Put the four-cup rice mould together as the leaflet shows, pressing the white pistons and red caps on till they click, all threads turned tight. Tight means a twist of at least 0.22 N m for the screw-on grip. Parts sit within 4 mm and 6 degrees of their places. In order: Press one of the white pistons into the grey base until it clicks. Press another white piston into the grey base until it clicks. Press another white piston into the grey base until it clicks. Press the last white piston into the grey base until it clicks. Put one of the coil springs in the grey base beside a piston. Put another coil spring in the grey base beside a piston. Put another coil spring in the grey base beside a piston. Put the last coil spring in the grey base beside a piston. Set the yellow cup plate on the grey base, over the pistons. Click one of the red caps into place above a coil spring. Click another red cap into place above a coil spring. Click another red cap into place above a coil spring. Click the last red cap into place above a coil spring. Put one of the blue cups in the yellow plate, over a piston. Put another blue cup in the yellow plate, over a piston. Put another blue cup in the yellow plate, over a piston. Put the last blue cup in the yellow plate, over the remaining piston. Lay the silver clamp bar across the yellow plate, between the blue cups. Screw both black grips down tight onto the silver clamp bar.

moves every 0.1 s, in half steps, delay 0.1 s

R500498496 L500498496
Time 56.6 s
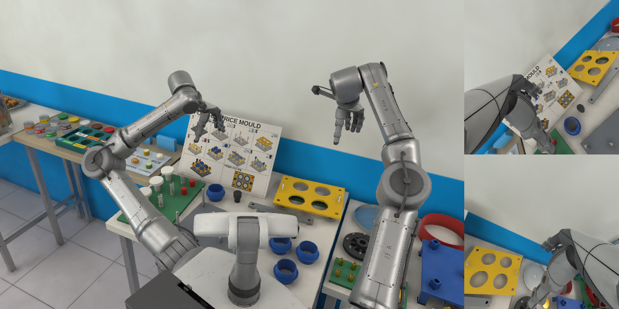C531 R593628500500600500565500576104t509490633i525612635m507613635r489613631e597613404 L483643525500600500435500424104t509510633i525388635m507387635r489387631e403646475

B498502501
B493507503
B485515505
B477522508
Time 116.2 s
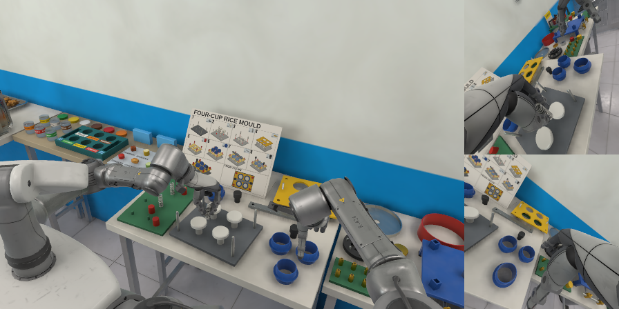C531 R555673425500600500552500586104t509490633i525612635m507613635r489613631e563615319 L489678458500600500409500459006t516463634i527439636m507442634r489453560e394662481

L578516454t501479493
L557524466t500479492m500506497e556504476
L533530478501502498500t500479492
L511522492t500479492
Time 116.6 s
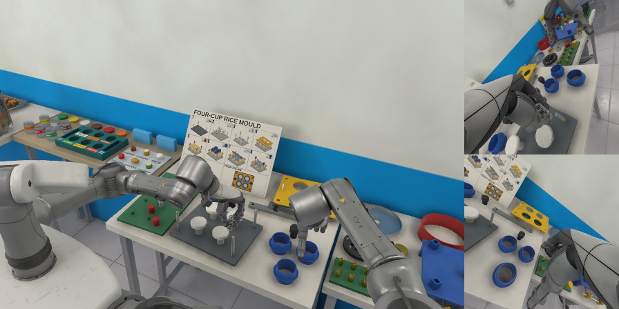C531 R555673425500600500552500586104t509490633i525612635m507613635r489613631e563615319 L504682449499600500409500460006t516463634i527439636m506442634r489453560e406663476

L499510497t500480492
Lt500480492
Lt500480492
Lt500480492
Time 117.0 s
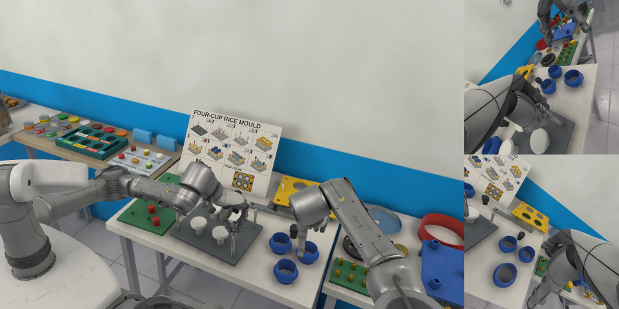C531 R555673426500600500552500586104t509490633i525612635m507613635r489613631e563615319 L505684449500600500408500460006t516463634i527439636m506442634r489453560e406664476

Lt500480492
Lt500480493
Lt500480493
L496498500t499480493
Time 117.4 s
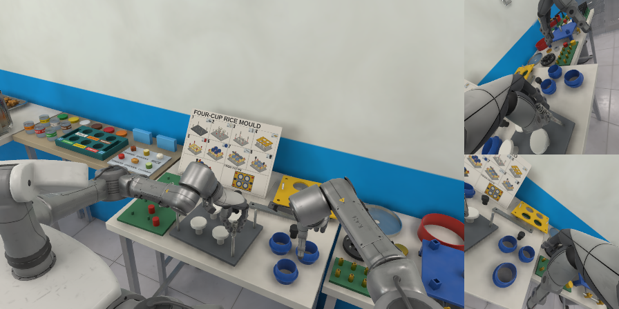C531 R555673425500600500552500586104t509490633i525612635m507613635r489613631e563615319 L505684449500600500408500460006t516463634i527439636m506442634r489453560e406664476

Lt499479493m500505498
L496498500t499479493
Lt499479493
Lt499479492
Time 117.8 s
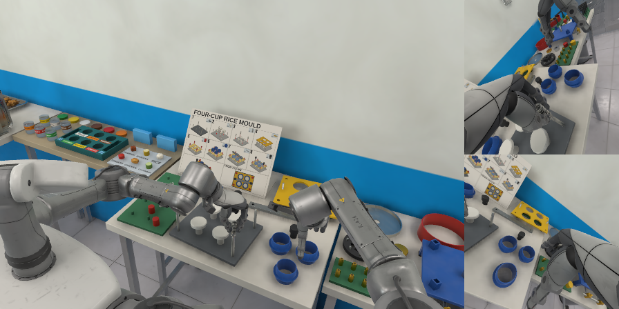C531 R555673425500600500552500586104t509490633i525612635m507613635r489613631e563615319 L505684449500600500408500460006t516463634i527439636m506442634r489453560e406664476

Lt499479492
L497502501t499479492
L497506501t499480492i496516493
L497510501t499480492
L498508499t499480492
